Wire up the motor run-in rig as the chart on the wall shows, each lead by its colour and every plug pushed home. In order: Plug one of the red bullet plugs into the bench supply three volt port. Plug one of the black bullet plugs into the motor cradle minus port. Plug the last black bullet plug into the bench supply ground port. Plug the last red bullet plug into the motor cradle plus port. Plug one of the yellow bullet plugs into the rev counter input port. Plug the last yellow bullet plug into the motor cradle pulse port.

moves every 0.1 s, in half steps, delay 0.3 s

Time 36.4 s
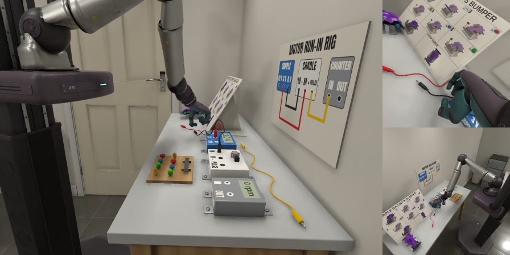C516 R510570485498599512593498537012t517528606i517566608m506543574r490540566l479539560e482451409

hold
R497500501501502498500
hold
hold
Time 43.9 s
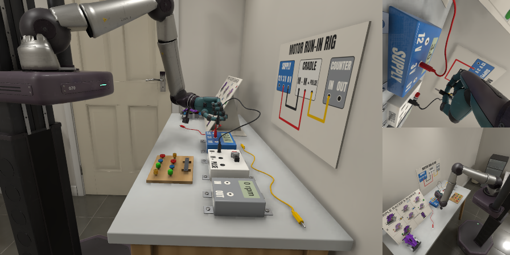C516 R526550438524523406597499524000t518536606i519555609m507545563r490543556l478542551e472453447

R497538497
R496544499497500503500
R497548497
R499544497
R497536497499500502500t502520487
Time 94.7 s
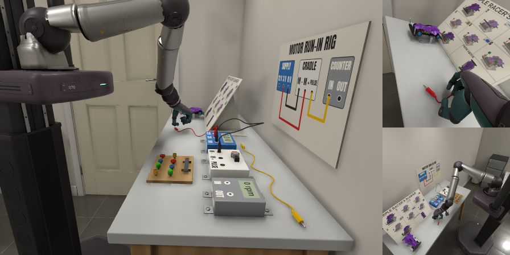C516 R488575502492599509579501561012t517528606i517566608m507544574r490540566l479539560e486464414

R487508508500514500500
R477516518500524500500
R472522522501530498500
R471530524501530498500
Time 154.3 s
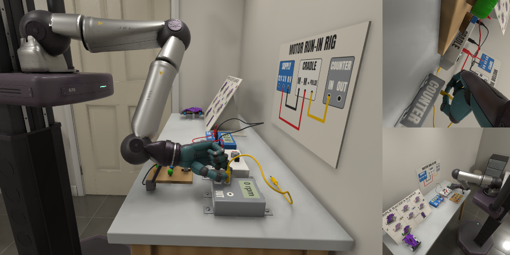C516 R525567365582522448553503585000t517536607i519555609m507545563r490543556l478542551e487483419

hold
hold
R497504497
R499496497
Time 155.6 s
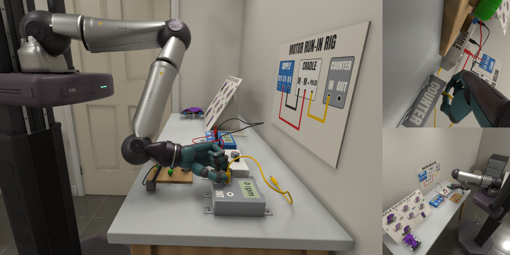C516 R525567366582523447553504585000t517536607i519555609m507545563r490543556l478542551e487482419

Rt500490499i499512499m500499503r500499502l500499501
R497498501t500491500i498511499m500498506r500498504l501498505
R480490510t500497499i499506499m500498507r500499503l500499503
R465478524502502501500t500501500m500500506r500497504l501499505
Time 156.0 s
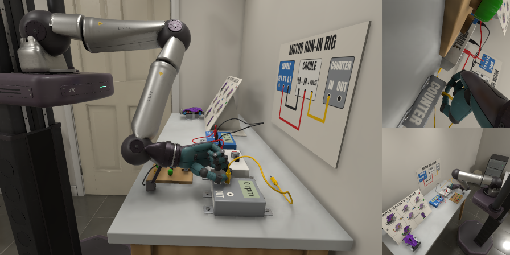C516 R525568366582522447553504585005t517532607i519558609m507545563r490543556l478542551e487482419

R461456534505516504500i500499500m500500505r500499505l501499504
R476436541510534509500t500501500
R512436533514556515500r500501503l500500502
R545448523518572521500l500500501
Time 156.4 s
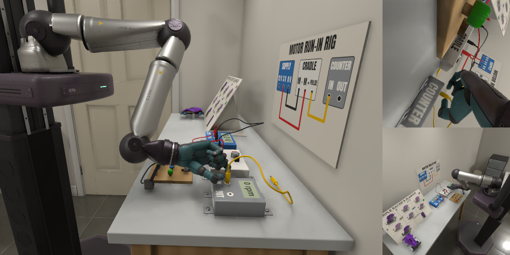C516 R522566368581523447554504584013t517527606i518567608m507544572r490540561l478540556e486479422

R569468514523582525500r500500501
R576480513525584525500
R571490513528578524500
R563496513528568522500e465478562
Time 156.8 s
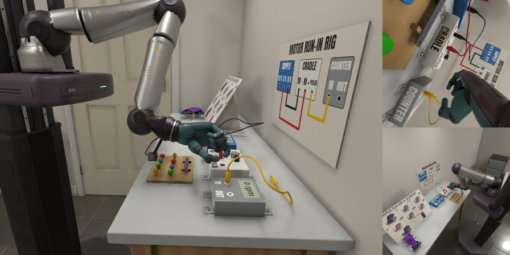C516 R524556372558533426578504563012t517528606i517566608m507543574r490540565l479539559e479453431

R561500512534558518500e475510570
R566504511551544513500
R571508509571532507500
R570512498584524500500
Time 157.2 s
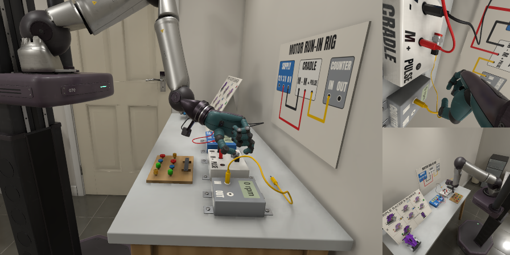C516 R534556372516550415597510524012t517528606i517566608m507543574r490540566l479539559e472446440

R566516490589518498500
R565520488592516495500
R565524488593514493500
R566534486591514492500
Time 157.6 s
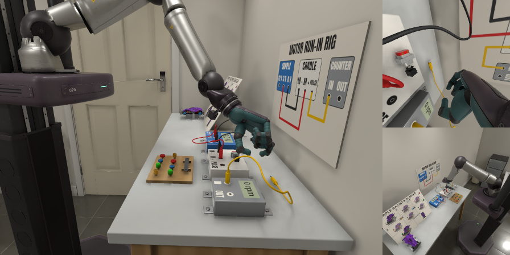C516 R545559375498580440599508508012t517528606i517566608m507543574r490540566l479539559e475441423

R560546484583512492500
R545552485564510492500
R527550488540506492500
R511536493520504496500
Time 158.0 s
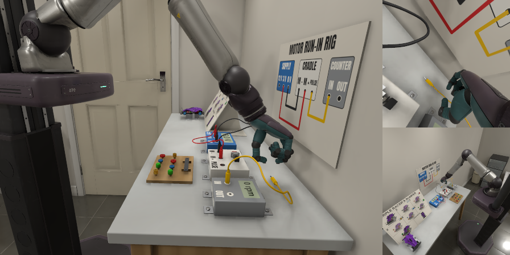C516 R556566376497599488600503503012t517528606i517566608m507543574r490540566l479539559e476446384

R503522497
hold
hold
R498500499501500498500
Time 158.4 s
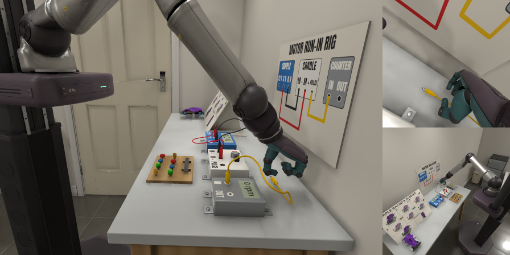C516 R561573375500599511600500500012t517528606i517566608m507543574r490540566l479539559e475456370

hold
hold
R497500501
R496504507
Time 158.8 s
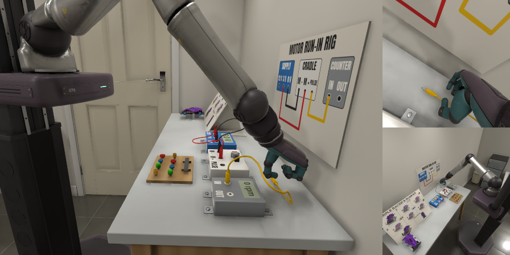C516 R561574375500599512600500499012t517528606i517566608m507543574r490540566l479539559e475457369

R496510513
R496518526
R496524532
R497530535
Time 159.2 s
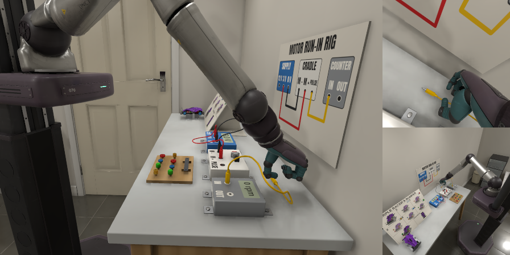C516 R561575375500599512600500499012t517528606i517566608m507543574r490540566l479539559e475457369

R496534530
R496532520
R496526511
R499516504
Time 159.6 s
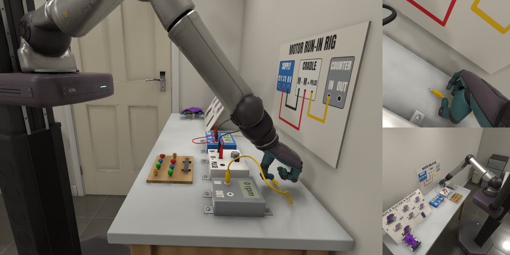C516 R561579381500599512600500499012t517528606i517566608m507543574r490540566l479539559e476461370

hold
hold
hold
R498500499t500505500i500495500
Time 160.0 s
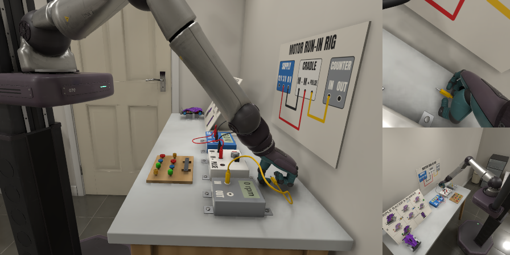C516 R561583383501599512600500499012t517528606i518566608m507543574r490540566l479539559e477464369

R498496499
hold
R496496501i500495500
hold
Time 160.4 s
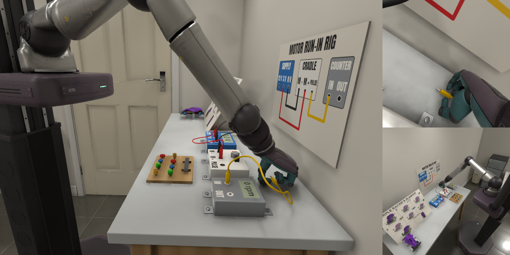C516 R561583383500599512600500499007t517531606i518562608m507543574r490540566l479539559e477464369

Rt500502500i500495500
Rt500503500i500495500
Rt500502500i500499500
Rt501505497i501494496m500500499r500500499l500500499
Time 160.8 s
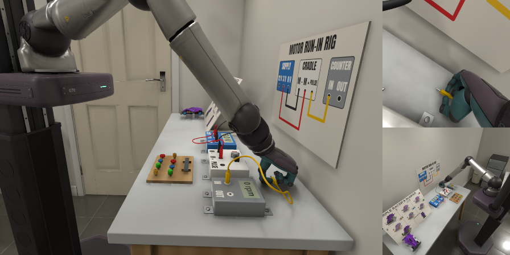C516 R561583383500599512600500499002t517533606i518558608m507543574r490540566l479539559e477463369

Rt501510494i502490493m500500497r500500497l500500497
Rt501506497i501493496
Rt501506498i502493497m500500497r500500497
Rt501507497i502492496m500500497r500501498l500501498
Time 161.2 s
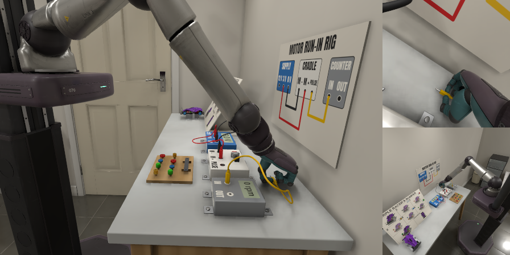C516 R561583383500599512600500499000t517535605i519556607m507543573r490540564l478539558e477463369

Rt501508496
R498498499t501509495i501491495m500500498r499501499
R498492499
R498480499t501510495i501490495r500501499l501500499
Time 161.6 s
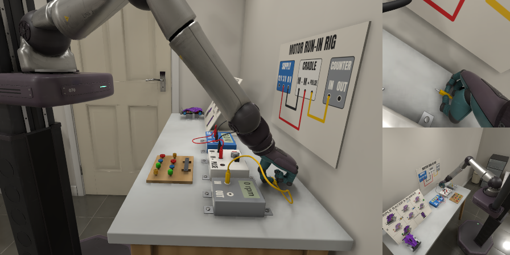C516 R561583383500599512600500499000t518535606i520555607m507543569r490541561l478540555e477463369

R498468499t501511494i500489494m500501499
R498452499
R498442499t502513492i497489493m500500499r500500499
R497440501e496448532
